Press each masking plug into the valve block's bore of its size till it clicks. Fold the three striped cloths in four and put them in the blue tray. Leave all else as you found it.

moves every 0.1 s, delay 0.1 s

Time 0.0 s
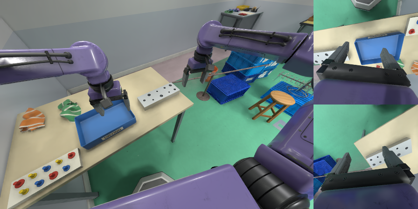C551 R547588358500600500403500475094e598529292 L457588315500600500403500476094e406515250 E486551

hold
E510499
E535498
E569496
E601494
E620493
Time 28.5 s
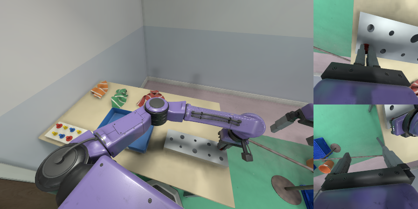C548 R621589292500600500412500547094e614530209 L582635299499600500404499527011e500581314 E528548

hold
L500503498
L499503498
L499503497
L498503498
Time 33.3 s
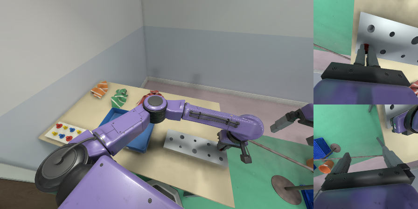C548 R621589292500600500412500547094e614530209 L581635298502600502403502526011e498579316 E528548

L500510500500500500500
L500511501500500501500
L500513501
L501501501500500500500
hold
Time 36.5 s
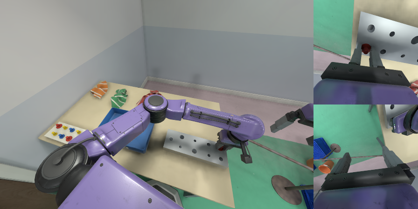C548 R621589292500600500412500547094e614530209 L581635298501600502403501526026e498578315 E528548

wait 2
L500497500
L500489500499501500500
L500480501
L496471503498501501500e497485504
L489466506498501501500e492485508
L476465513e479484518
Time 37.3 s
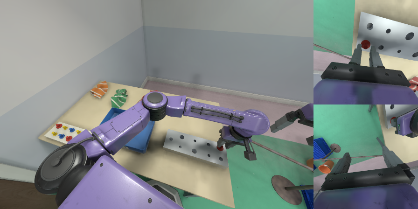C548 R621589292500600500412500547094e614530209 L580628299501600501404501527026e498575316 E528548

L463470519e468485526
L453481522e458490530
L448491522e453494529
L446497521e448498527
L445499521e447498523
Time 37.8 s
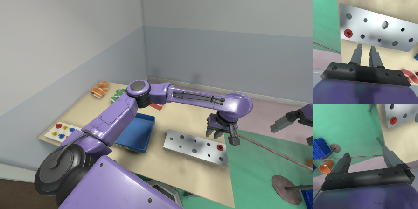C548 R621589292500600500412500547094e614530208 L562617307501600500404501528026e483569327 E528548

L445499521e446499519
L444500520e445501515
L444500520e444501511
L444500520e443502507
L445500520e443504503
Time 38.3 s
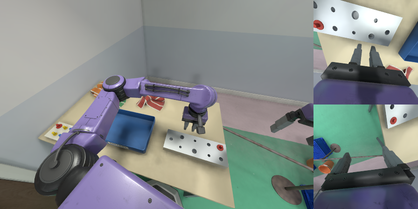C548 R621589292500600500412500547094e614530208 L537617316501600500404501528026e458570335 E528548

L445500519e442505499
L444501519e444502494
L444501519e443502490
L444500519e444505486
L444500518
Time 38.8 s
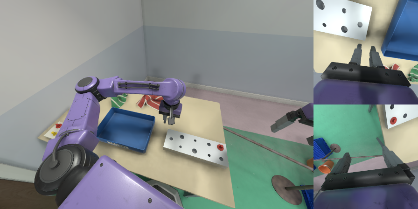C548 R621589292500600500412500547094e614530208 L513616325501600500404501528026e431571335 E528548

L444501518
L444501518500500501497
L444500518500500501497
L444501517
L444501517
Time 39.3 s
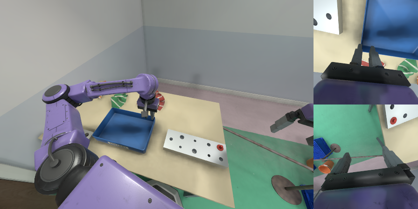C548 R621589292500600500412500547094e614530208 L488617334501600500404501528023e406572324 E528548

L444501517
L443500517
L443501517
L443501516
L444501515
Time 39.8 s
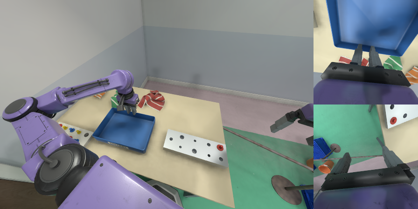C548 R621589292500600500412500547094e614530209 L462617341501600500404501528023e388572306 E528548

Re500500501 L443500513e480498461
L443501512
L443501510
L443501509
L443501507
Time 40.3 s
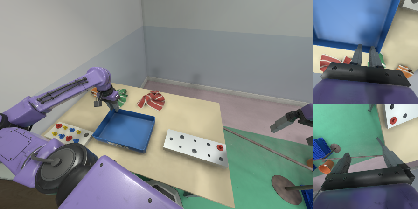C548 R621589292500600500412500547094e614530209 L436617347501600500404501528023e379572288 E528548

L442501505
L442501504
L442501502
L442502501
L442502500
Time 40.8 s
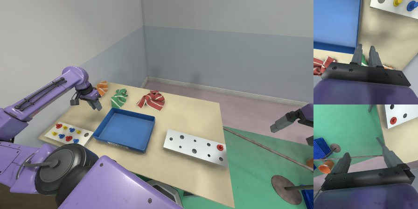C548 R621589292500600500412500547094e614530208 L410618349501600500404501528023e375574274 E528548

L442502499
L443502497
L443502495
L443503494
L443504492
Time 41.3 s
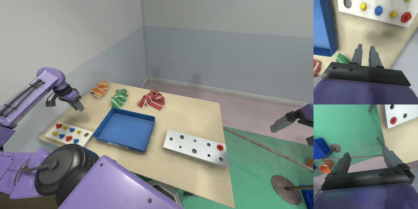C548 R621589292500600500412500547094e614530208 L383619348501600500404501528023e375576266 E528548

L445505488
L447508482e501512486
L450512476
L454518471
L461524472
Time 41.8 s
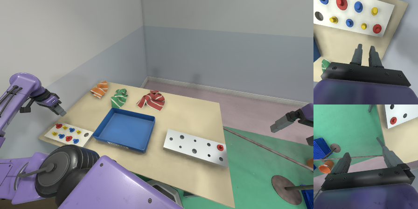C548 R621589292500600500412500547094e614530208 L359623341501600500404501528023e375580260 E528548

L473529478
L484531487e504518491
L493528494
L498522498
L500516499
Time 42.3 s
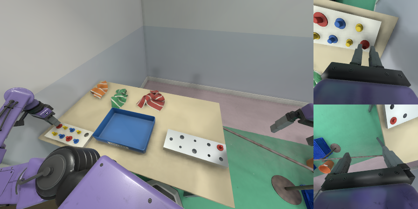C548 R621589292500600500412500547094e614530208 L349636333501600500404501528023e376587254 E528548

L500512500
L501508500
L500507500
L500505500
hold
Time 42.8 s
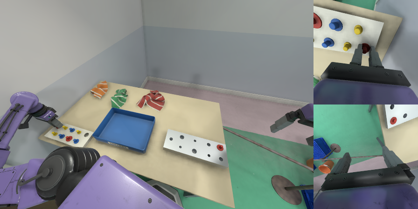C548 R621589292500600500412500547094e614530209 L349640333500600500404500528023e377589254 E528548

L500504500
hold
hold
L501501500
L502499500500500500477
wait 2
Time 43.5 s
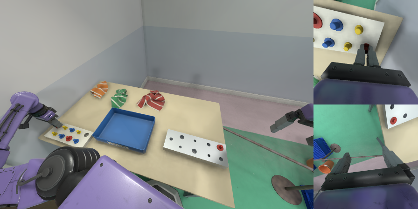C548 R621589292500600500412500547094e614530208 L350640333500600500404500528011e377589254 E528548

hold
hold
hold
L500492500
L500483500
L501472501e498491502
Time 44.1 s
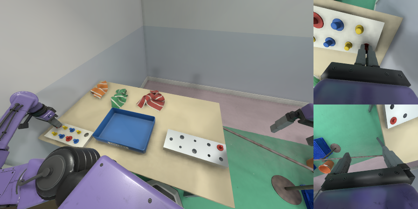C548 R621589292500600500412500547094e614530208 L350638333500600500404500528009e377589253 E528548

L504465503e497488505
L514462511
L526463521
L538469528
L544476529
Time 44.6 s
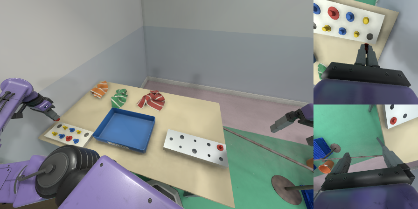C548 R621589292500600500412500547094e614530209 L356623338500600500404500528009e376582256 E528548

L550484525500501499500
L554489519e499491515
L557493513e500496513
L559495509e500495512
L559496506e500494513
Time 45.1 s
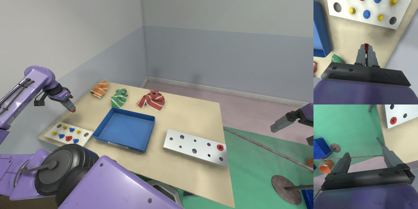C548 R621589292500600500412500547094e614530208 L379616347500600500404500528009e375576264 E528548

L559498504
L559498502
L559498501
L560498499
L560498498
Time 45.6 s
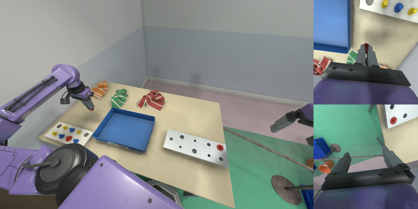C548 R621589292500600500412500547094e614530208 L407615349500600500404500528009e375573271 E528548

L559498496
L559499495
L559499493
L559499492
L559499491
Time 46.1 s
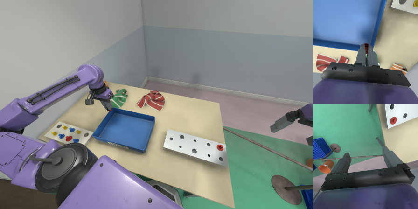C548 R621589292500600500412500547094e614530209 L434615347500600500404500528009e377571283 E528548

L558499490
L558499487
L557499485
L557499482
L556500480
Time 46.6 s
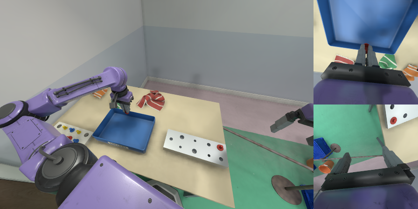C548 R621589292500600500412500547094e614530208 L460614341500600500404500528009e385572301 E528548

L555500477
L554500475
L553500472e540503538
L552500471e543503536
L551501470e547502533
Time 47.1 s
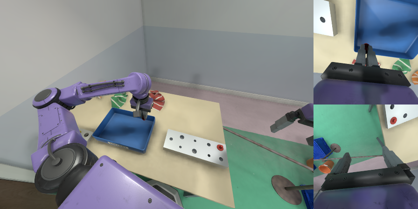C548 R621589292500600500412500547094e614530208 L485614330500600500404500528009e401573319 E528548

L550501470e550499530
L550501469e552497525
L550501468e555496522
Re500499500 L550502468e558495518
L550502468e560495513
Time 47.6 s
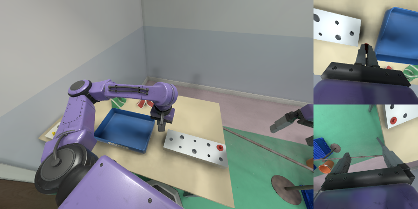C548 R621590292500600500412500547094e614530208 L508616316500600500404500528009e424573333 E528548

L551503469e560497509
L551503470e560497504
L552504472e560497499
L552506473e558501495
L547509477e552505492
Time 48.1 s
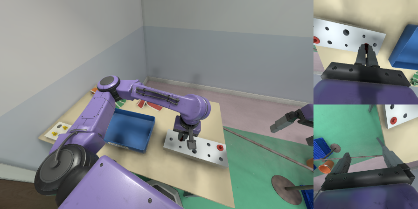C548 R621589292500600500412500547094e614530209 L531616302500600500404500528009e452570336 E528548

L540511481e542506491
L530512487e531508492
L522509491
L513505496
hold
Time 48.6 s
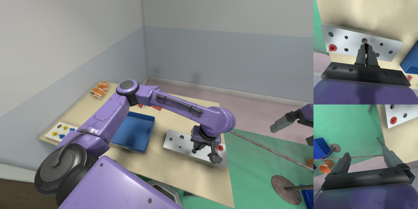C548 R621590292500600500412500547094e614530209 L546622294500600500404500528009e471573332 E528548

hold
hold
hold
hold
L499501500
L499503500500499500500
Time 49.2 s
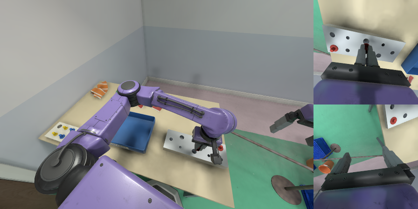C548 R621590292500600500412500547094e614530209 L547622294501600500404501528009e472573332 E528548

L499506501
L499507501500499501500
L499507501
L500507500
L500507500
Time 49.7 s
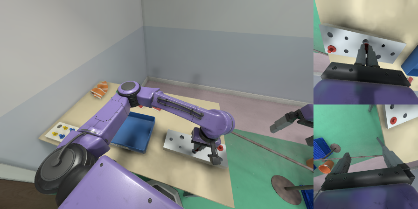C548 R621590292500600500412500547094e614530208 L547625294500600500404500527009e472574332 E528548

L500507500
L500506500
L500506500e500507500
L500506500e499510500
L500507500e499509500
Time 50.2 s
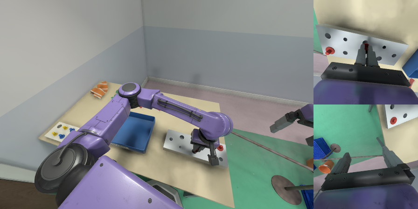C548 R621589292500600500412500547094e614530209 L547627294500600500404500527009e472576332 E528548

L500506500
L499507500
L500505500
L500505500
L500504500
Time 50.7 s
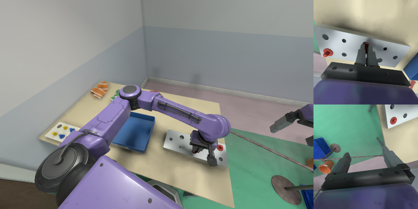C548 R621590292500600500412500547094e614530209 L547630294500600500404500527009e472579332 E528548

L500504500
L500504500
L500504500
L499504499
L499504500
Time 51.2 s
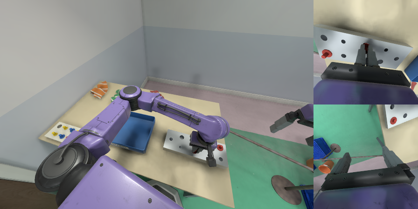C548 R621590292500600500412500547094e614530209 L547632294500600500404500527009e472580332 E528548

L499504500
L500504500
L500504500
hold
hold
